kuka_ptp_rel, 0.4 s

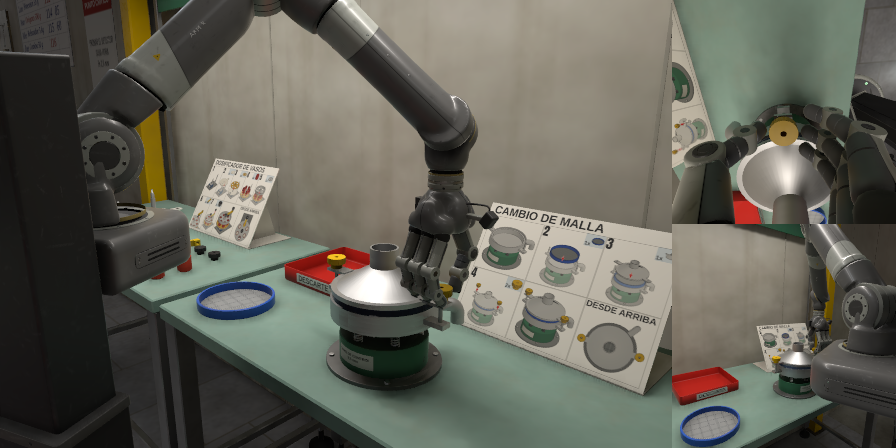R joints 33 42 -34 102 17 54 114, 344 -475 197, 0 0 -100, -86 51 0, 47, tips 0 -36 176, 30 34 178, 0 34 178, -30 34 178. Torso joints 866. Base. Camera -536 -652 542, 89 38 -25, 39 -92 -2

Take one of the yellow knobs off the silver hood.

PTP_REL {A1 -7.72, A2 4.84, A3 -11.62, A4 0.01, A5 9.78, A6 5.47, A7 34.33}
GRIP(35.8)
SET_thumb({thumb_x 0.0, thumb_y 6.0, thumb_z 0.1})
SET_index({index_x 0.0, index_y -6.2, index_z 0.0})
SET_middle({middle_x 0.0, middle_y -6.2, middle_z -0.1})
SET_ring({ring_x 0.0, ring_y -6.1, ring_z -0.2})
